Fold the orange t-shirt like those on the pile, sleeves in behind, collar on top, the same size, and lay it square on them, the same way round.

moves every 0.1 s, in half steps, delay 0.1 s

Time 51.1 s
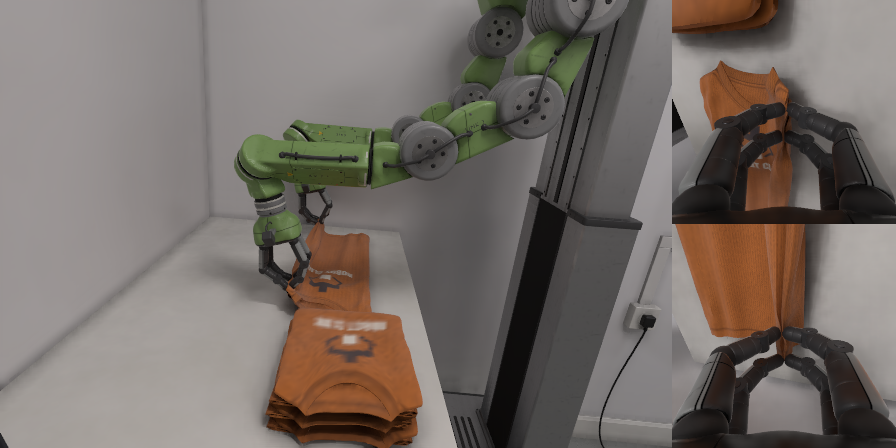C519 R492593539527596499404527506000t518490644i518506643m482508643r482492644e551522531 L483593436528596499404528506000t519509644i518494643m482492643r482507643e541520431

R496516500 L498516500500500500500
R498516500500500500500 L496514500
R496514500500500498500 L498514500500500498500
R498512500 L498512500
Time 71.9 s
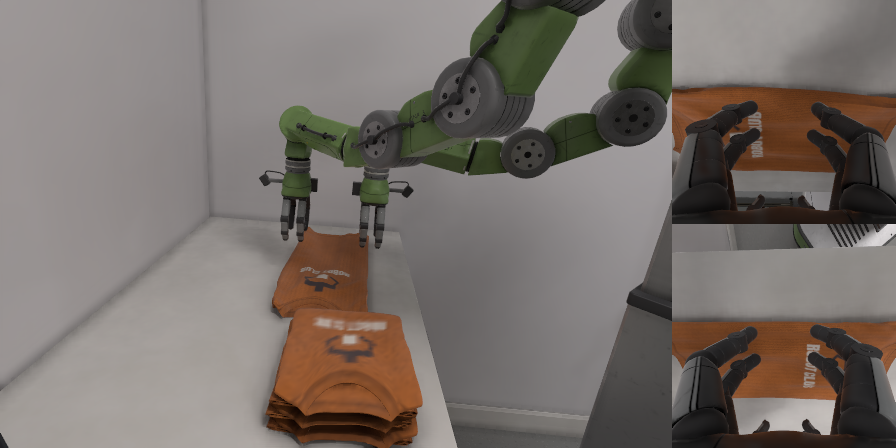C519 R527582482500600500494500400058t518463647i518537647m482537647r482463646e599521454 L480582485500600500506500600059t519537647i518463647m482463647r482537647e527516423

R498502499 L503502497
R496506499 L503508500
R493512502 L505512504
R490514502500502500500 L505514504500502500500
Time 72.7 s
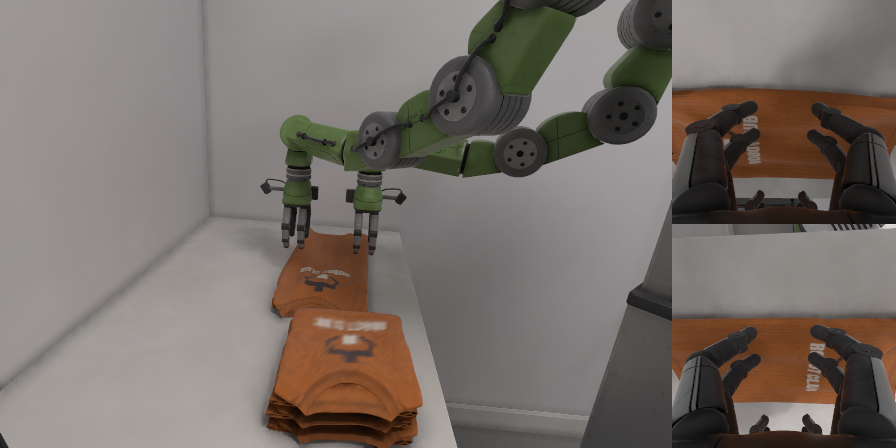C519 R523588483501600500493500400058t518463647i518537647m482537647r482463646e595521455 L481588486500600500507500600059t519537647i518463647m482463647r482537647e527517424

R493524499 L504524501
R494526501502502501500 L504526501
R499526502502502501500 L503526500
R500524500 L503524497502502501500
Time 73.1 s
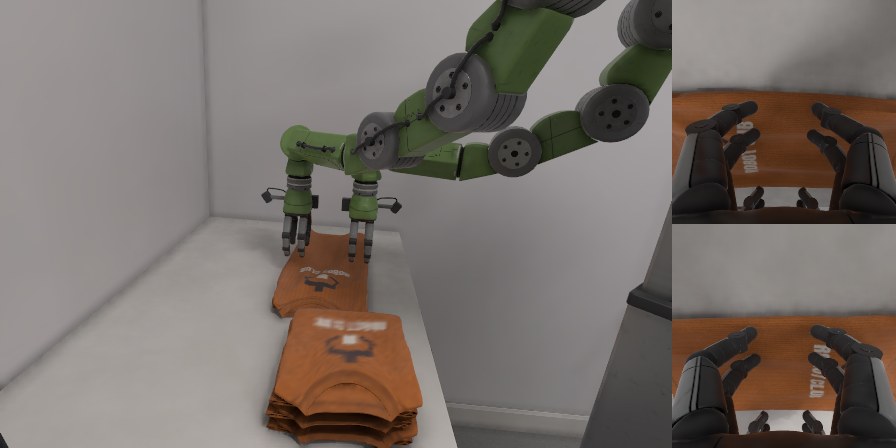C519 R521594483500600500492500400058t518463647i518537647m482537647r482463646e593521456 L482595487500600500508500600059t519537647i518463647m482463647r482537647e526517425

R501522498 L504522498
R501522498 L504520498
R504522498 L501518498
R503516500 L501516498
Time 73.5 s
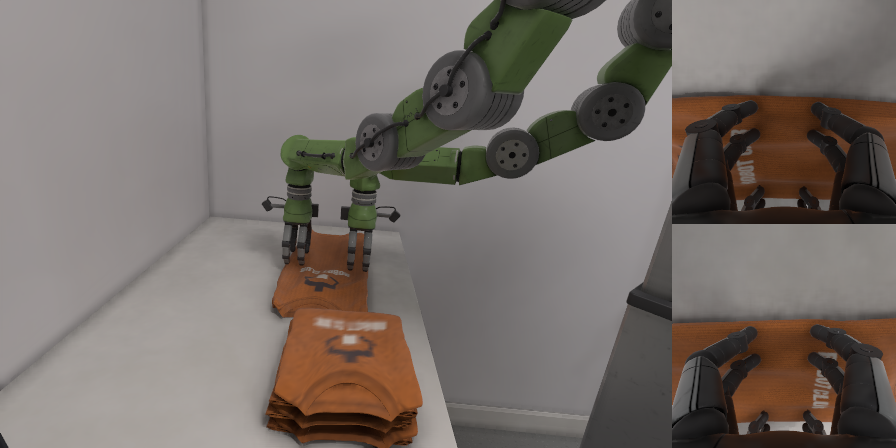C519 R521600483500600500491500400058t518463647i518537647m482537647r482463646e592522456 L482600487500600500509500600059t519537647i518463647m482463647r482537647e526517426

R503512500 L503512500
R502510501 L503510500
R503506500 L501504498
Lm500499500r500501500
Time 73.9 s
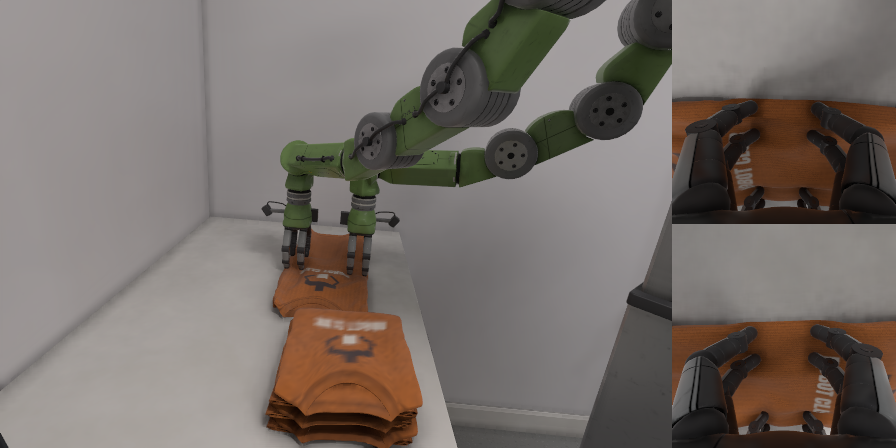C519 R521602483500600500492500400059t518463647i518538647m482537647r482463646e592522456 L482602487500600501509499600059t519537647i518463647m482463647r482537646e525517426

hold
R503502500
Rt500502500i500498500m500498500r500502500 Lt500498500i500502500m500502500r500499501
Rt500506499i500492499m500491499r500508499 Lt500493499i500509499m500509499r500491499
R503504500t500513497i500481496m500481496r500519496 L503504497t500485497i500521496m500521496r500480496
Rt500523493i500467490m500467490r500533490 Lt500475493i500535488m500535488r500465488
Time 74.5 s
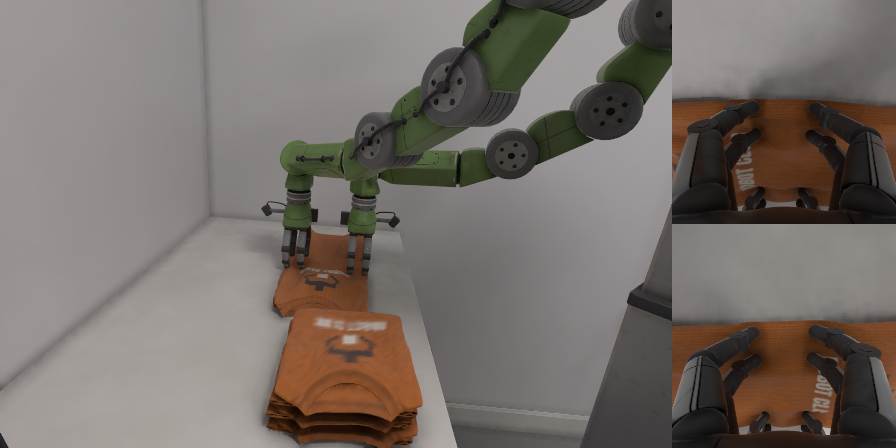C519 R521602483500600500492500400045t518469646i518530645m482530646r482470645e592522456 L482602487500600501509499600043t519530645i518471646m482471645r482529645e525517426

Rt500524493i500468489m500468489r500532489 Lt500476493i500533488m500533488r500467488
Rt500513497i500484496m500484496r500516496 Lt500487498i500516496m500516496r500484496
Rt500503501i500498501m500496500r500504501 Lt500498501i500501502m500505501r500495501
Rt500497503i500504503m500501502r500498503 Lt500503502i500494504m500499502r500500502
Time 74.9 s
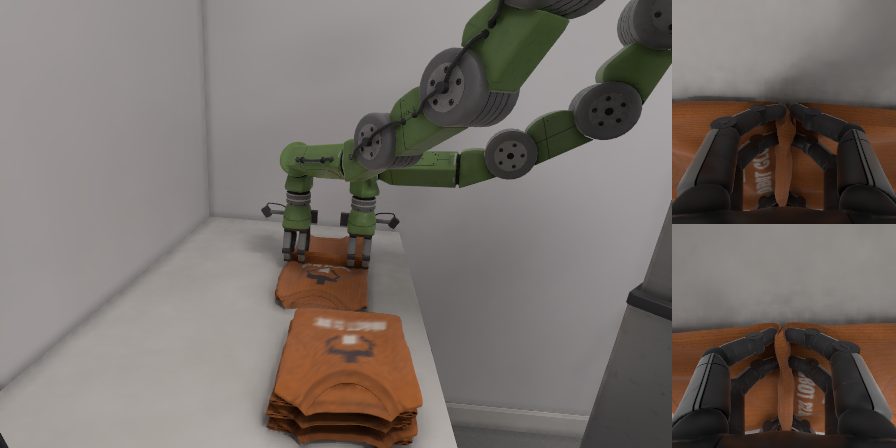C519 R521602483500600500491500400005t518487642i518508640m482511641r482490641e592523456 L481602487500600501509499600002t519512642i518495640m482490641r482511641e525517426

Rt500489504i500514505m500511504r500488505 Lt500511503i500484506m500489504r500511504
Rt500484504i500520506m500518505r500481505 Lt500517504i500477506m500481504r500518504
Ri500518504m500519504r500482504 Li500481504m500481504r500519504
Rt500491501i500512502m500516502r500484502 Lm500484503r500517503
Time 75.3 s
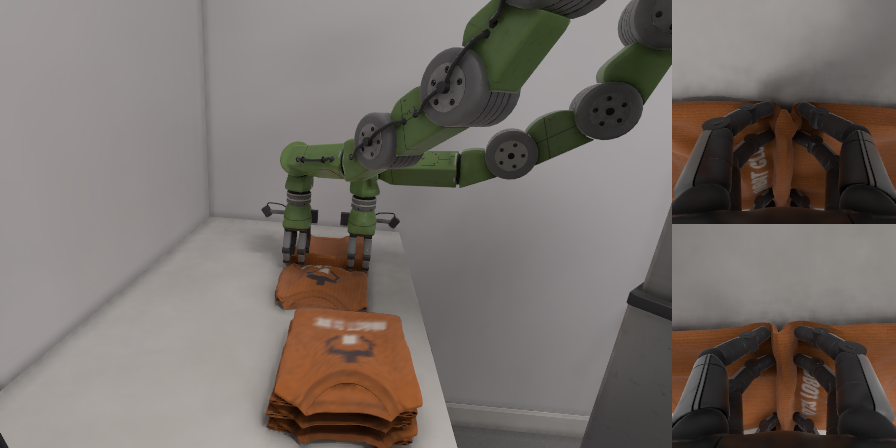C519 R521602483500600500492500400036t518473646i518525646m482524646r482475646e592522456 L482602487500600501509499600037t519527646i518475646m482476645r482524645e525517426

Ri500508501m500512501r500489501 Lm500488502r500513502
Rt500499500i500506501m500509501r500491501 Lt500501500m500491501r500510501
Rt500503500i500500501m500500501r500500501 Lt500498500i500501500m500499500r500501501
Rt500509498i500486497m500487497r500514497 Lt500493498i500509498m500510498r500490498
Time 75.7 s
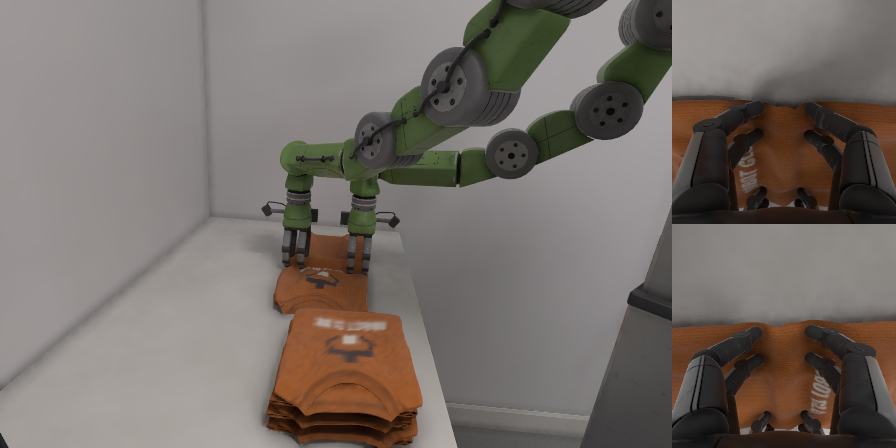C519 R521602483500600500492500400046t518470647i518531647m482533647r482467647e592522456 L482602487500600501509499600043t519529646i518471646m482467647r482533646e525517426

Rt500520494i500470490m500470491r500530491 Lt500485496i500522494m500524494r500476494
Rt500527490i500460482m500460483r500540483 Lt500478492i500532487m500535487r500466487
Rt500518494i500475490m500475491r500525490 Lt500485496i500521493m500523493r500477493
Rt500506500i500493500m500492499r500508499 Lt500494499i500506499m500507499r500493499
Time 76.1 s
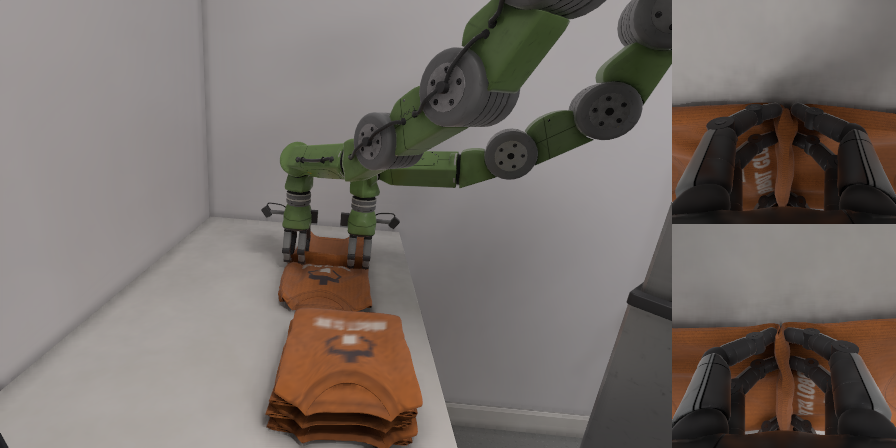C519 R521602483500600500492500400003t518488642i518507640m482510640r482490640e592523456 L481602487500600501509499600001t519511641i518495639m482490640r482511640e525517426

Rt500504500i500496500m500494500r500506500 L503496500t500499501i500500502m500503501r500497501
Rt500497501i500504502m500502502r500498502 Lt500505503i500492504m500496503r500504503
Rt501490503i500514504m500511504r500488504 Lt500512504i500484506m500488504r500511504
Rt501488503i500517505m500514504r500485504 Lt500513504i500482505m500486504r500514504
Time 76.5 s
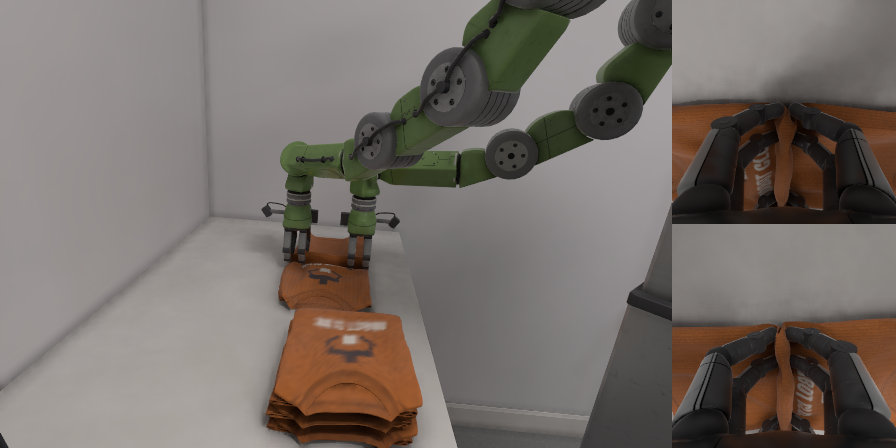C519 R521602483500600500492500400011t518484644i518511643m482513644r482487644e592522456 L482602487500600501509499600013t519516645i518487644m482486644r482514644e525517426

Rt500490502i500515503m500514503r500485503 Lt500509502m500486503r500513503
Rt500495501i500509502m500512502r500488502 Lm500489502r500511503
Ri500506501m500510502 Lm500491501r500509502
Ri500504501r500494501 Lr500507501
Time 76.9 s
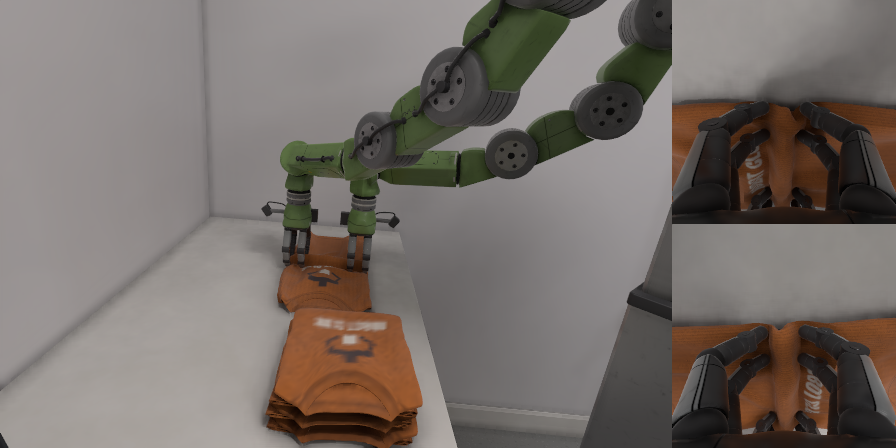C519 R521602483500600500492500400035t518474647i518525647m482526646r482473646e592522456 L482602487500600501509499600034t519525647i518475646m482474647r482525647e525517426

Rt500501500i500499500m500501500r500500501 Lt500497499i500504499m500503499r500497499
Rt500510497i500485496m500485496r500515496 Lt500489497i500514496m500516496r500485496
Rt500519493i500471489m500471489r500529489 Lt500482494i500524491m500527491r500474491
Rt500525489i500465483m500464483r500536483 Lt500481492i500527488m500529488r500471488
